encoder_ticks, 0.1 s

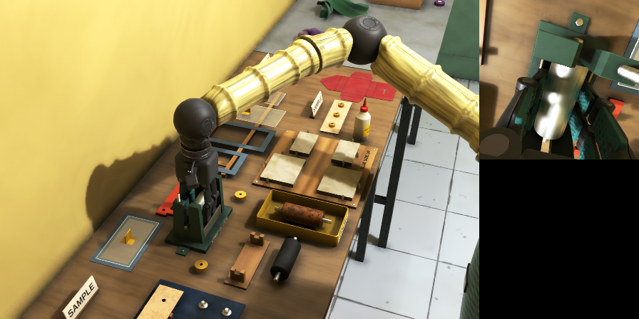R joints 111 25 74 91 109 83 -28, 780 1 58, 0 1 -100, 100 0 0, 39. Torso joints 441. Camera 311 946 931, 30 -76 -58, -93 -37 0
3312,2331,2890,3085,3290,2992,1733,39,441

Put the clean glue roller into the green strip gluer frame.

3312,2331,2890,3085,3290,2991,1733,56,441
